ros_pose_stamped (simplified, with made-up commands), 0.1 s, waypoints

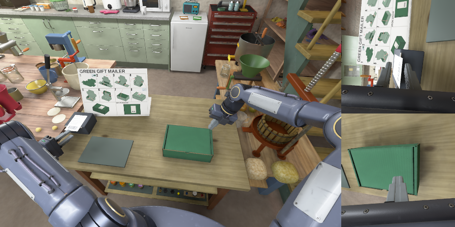R 532 -83 172, -3 34 -94, 7 -94 -34, 0. L 399 628 91, 97 -17 -17, -17 -3 -98, 26. Base. Head 11 47. Camera 51 18 741, 67 14 -73, 20 -98 0
right_pose: {position: {x: 0.5319, y: -0.0834, z: 0.1722}, orientation: {x: -0.985, y: -0.036, z: 0.009, w: 0.171}}
right_gripper: {position: 0.0000}
left_pose: {position: {x: 0.3989, y: 0.6282, z: 0.0910}, orientation: {x: -0.507, y: 0.571, z: -0.507, w: 0.399}}
left_gripper: {position: 0.0259}
base: {forward: 0.0000, left: 0.0000, turn_left: 0.000}
head: {pan: 0.200, tilt: 0.812}

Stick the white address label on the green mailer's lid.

right_pose: {position: {x: 0.5316, y: -0.0841, z: 0.1717}, orientation: {x: -0.984, y: -0.043, z: 0.006, w: 0.174}}
right_gripper: {position: 0.0005}
left_pose: {position: {x: 0.3975, y: 0.6608, z: 0.0911}, orientation: {x: -0.492, y: 0.572, z: -0.515, w: 0.406}}
base: {forward: 0.0002, left: -0.0002, turn_left: -0.001}
head: {pan: 0.191, tilt: 0.812}
